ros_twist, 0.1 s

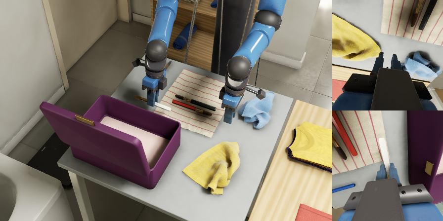R 514 -58 66, 17 0 -99, 99 3 17, 14. L 475 239 103, 6 0 -100, -100 -6 -6, 25. Base. Camera 1448 541 1225, -58 -34 -74, -50 87 0

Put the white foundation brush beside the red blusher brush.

right_twist: {linear: {x: -0.127, y: 0.151, z: 0.005}, angular: {x: -0.02, y: 0.21, z: 0.00}}
right_gripper: {position: 0.010}
left_twist: {linear: {x: 0.000, y: 0.000, z: 0.000}, angular: {x: 0.00, y: 0.00, z: 0.00}}
left_gripper: {position: 0.025}
cmd_vel: {linear: {x: 0.000, y: 0.000}, angular: {z: 0.00}}
